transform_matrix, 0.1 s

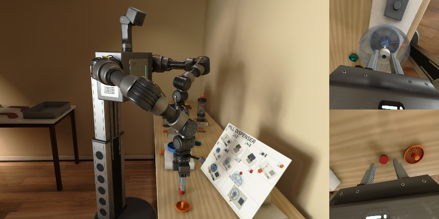R 518 -301 48, 1 0 -100, 45 -89 0, 50. L 377 51 176, 0 0 -100, -89 -45 0, 32. Base. Camera 755 -1108 630, -37 89 -26, 92 39 2
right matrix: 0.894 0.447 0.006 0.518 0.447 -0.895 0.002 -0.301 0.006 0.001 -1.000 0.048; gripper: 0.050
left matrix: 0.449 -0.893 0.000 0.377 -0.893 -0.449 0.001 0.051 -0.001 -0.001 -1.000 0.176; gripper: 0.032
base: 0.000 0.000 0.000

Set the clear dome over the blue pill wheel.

right matrix: 0.894 0.447 0.006 0.519 0.447 -0.894 0.000 -0.300 0.005 0.002 -1.000 0.048
left matrix: 0.449 -0.894 -0.001 0.374 -0.894 -0.449 -0.001 0.049 0.001 0.002 -1.000 0.172; gripper: 0.024
